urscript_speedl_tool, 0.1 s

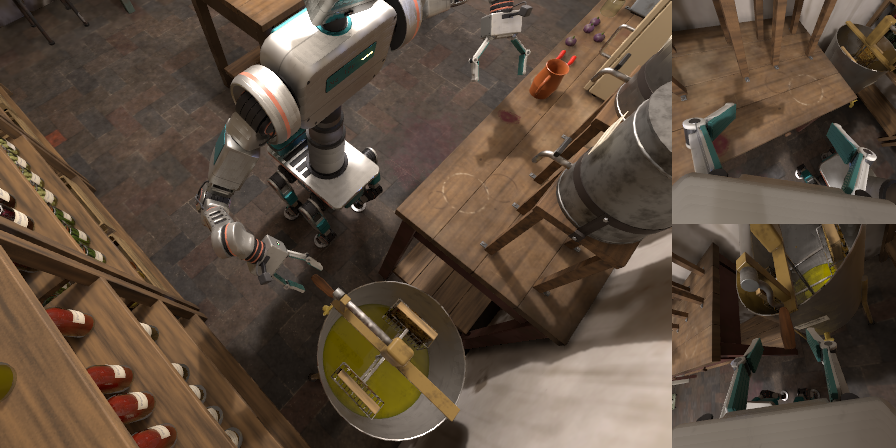R -79 954 247, 69 71 -17, -62 45 -65, 75. L 520 773 844, 14 70 -70, -98 0 -19, 144. Camera 1446, 0 92 40, 100 0 0

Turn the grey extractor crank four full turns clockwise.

speedl(in_tool([-0.013, 0.006, 0.086, 0.00, 0.00, 0.00]), a=5) # right
rq_move(149) # right
speedl(in_tool([0.000, 0.000, 0.000, 0.00, 0.00, 0.00]), a=5) # left
rq_move(0) # left
